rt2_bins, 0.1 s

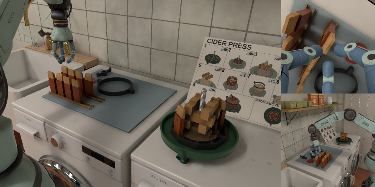R 509 357 150, -7 -1 -100, 100 0 -7, 21, tips 0 -18 146, 16 9 146, -16 9 147. Base. Camera -161 -502 523, 74 49 -46, 55 -83 1

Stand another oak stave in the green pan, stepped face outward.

0 128 128 127 128 128 128 218 128 128 128 128 128 128 128 128 128 128 128 128
